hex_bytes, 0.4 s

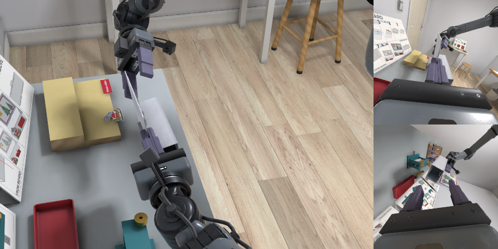R -91 685 936, 14 18 -97, 48 -87 -9, 63. L -58 663 735, -30 0 96, 94 -16 29, 2. Camera 911, 1 65 76, 100 -2 0

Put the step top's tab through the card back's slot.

7F470066EA9D8CD1A44A873E7F28988F9854520FE9
